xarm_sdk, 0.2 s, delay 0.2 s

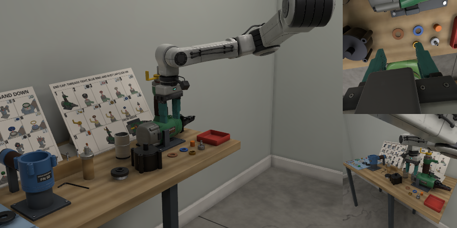R 789 128 142, 0 0 -100, 23 -97 0, 58. Camera -342 912 555, 79 -55 -28, -58 -81 -3
arm.set_servo_cartesian([789.1, 128.2, 142.2, -179.8, 0.0, 13.5])
arm.set_gripper_position(522)

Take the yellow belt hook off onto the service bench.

arm.set_servo_cartesian([808.8, 121.8, 239.3, -179.8, 0.3, 13.4])
